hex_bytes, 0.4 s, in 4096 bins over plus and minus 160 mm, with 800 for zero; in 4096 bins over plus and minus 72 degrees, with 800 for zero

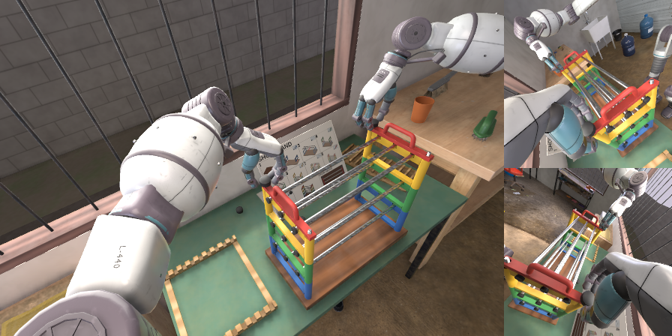R 330 504 723, 8 100 4, -90 9 -43, 35, tips 18 30 152, 34 84 154, 9 87 154. L -33 502 503, -9 100 -3, -91 -9 -39, 35, tips 22 -30 153, 34 -86 154, 9 -86 154. Base. Camera 918, -9 67 74, 99 13 0

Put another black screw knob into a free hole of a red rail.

8287275D6800800800B0780C80980380080D7FE80080080089C81E5AB8158037C8AEE800800800800800800800800800800800800
